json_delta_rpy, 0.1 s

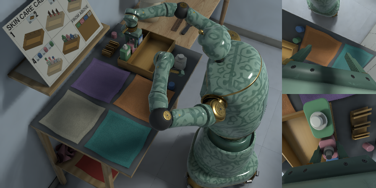R 680 -182 93, 1 0 -100, 99 -17 1, 43. L 406 162 187, 0 0 -100, 0 100 0, 110. Base. Camera 196 1164 1481, 18 -58 -79, -95 -31 1

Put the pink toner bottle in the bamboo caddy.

{"right": {"position": {"x": -0.1, "y": -0.3, "z": -0.4}, "grip": 0.58}}
